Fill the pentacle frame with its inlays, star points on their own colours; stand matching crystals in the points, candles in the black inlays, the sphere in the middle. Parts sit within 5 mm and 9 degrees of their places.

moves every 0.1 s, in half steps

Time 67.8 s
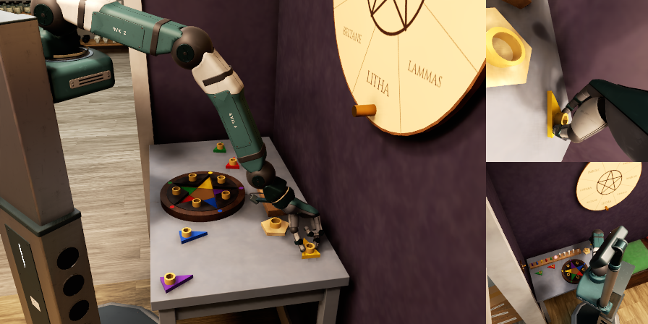C528 R551692490518585450591505542013t516526625i515564626m506543574e475566510

Rt500508498i501491497m500500497
R500498500503502500500t500509498m500500497
R503496497514514506500m500500497
R504496496528530510500m500500497
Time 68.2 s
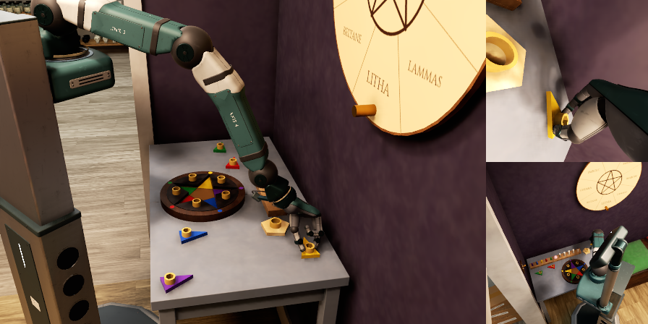C528 R551691490512589455593505535013t515526624i515563625m506544570e475566510

R506496495536542510500m500500497
R505496493541550509500
R505496493541554506500m500500497
R503498492540556502500
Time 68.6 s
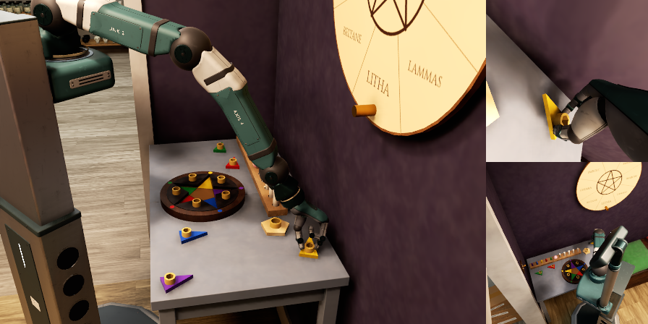C528 R551691489495598483600505500013t515526624i515563625m506544567e474566508

R500500492538558497500
R499500493537558493500m500500497
R498500491536558489500
R496500493535558484500
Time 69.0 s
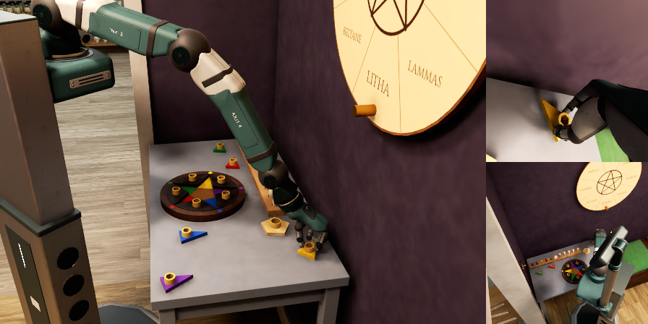C528 R551691489500599512591505458013t515526624i515563625m507544564e474567505

R493502493535556482500t501509498m500501499
R492502494533554477500
R493502495529546476500
R494500497524536478500
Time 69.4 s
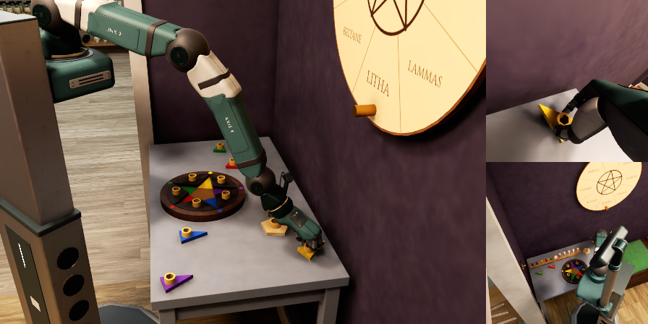C528 R551691488525592530570505429013t515526624i515563625m507545563e473566503

R496486498513520488500
R494466503
R482444519499496501500
R464432541497490503500
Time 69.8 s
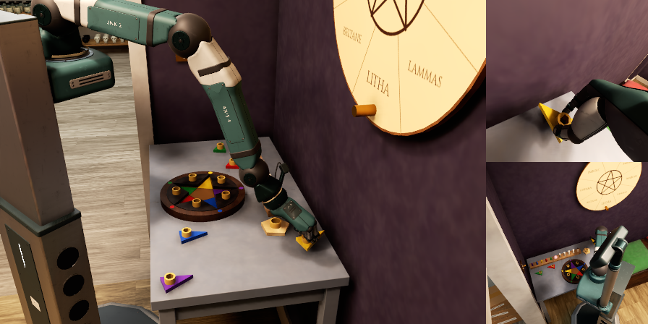C528 R548682491529590532568505427013t515526624i515563625m507545563e474558503

R444448566496486504500
R424472586496482504500
R414490596494478505500
R414498598494476505500
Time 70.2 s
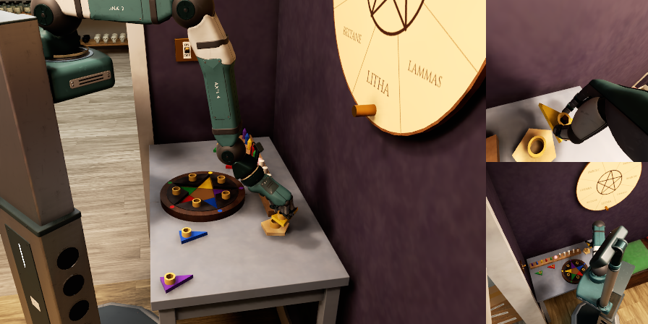C528 R531676508522592532577504436013t515526624i515563625m507545563e476543510

R415500600494474505500
R415500600494472505500
R414502601494470505500
R414502601494468505500
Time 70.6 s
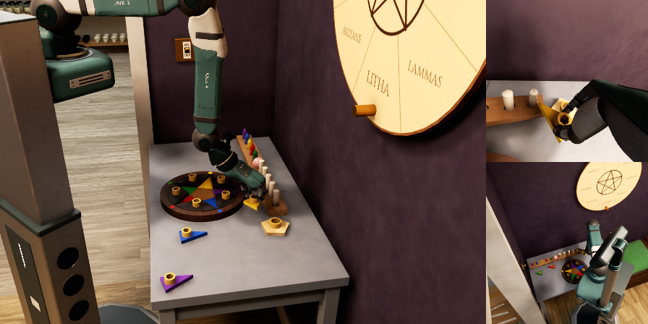C528 R512677528512594531588504453013t515526624i515563625m507545563e478539521

R415500600494468505500
R415500600494466505500t502508498
R414500601494464505500
R412502603494462503500
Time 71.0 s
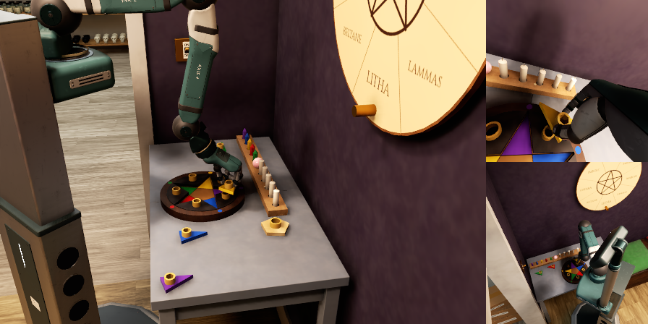C528 R493676548502596527597505477013t516527624i515563625m507545563e477538537

R414502601494460503500
R417502596494460503500
R432510579497468503500
R449522560499476501500
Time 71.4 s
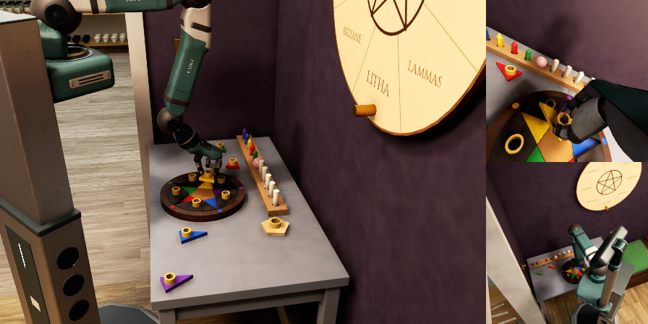C528 R477678565494597523600506503013t516527624i515563625m507545563e473540555

R472530537500486500500
R489532515
R497520506
R500506503
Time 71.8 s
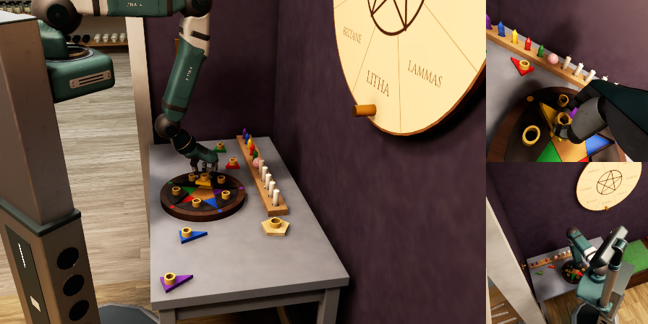C528 R475683569493597523600506507013t516527624i515563625m507545563e472547560

hold
hold
R500506503499494496500
R500510503498490491500
R500514503
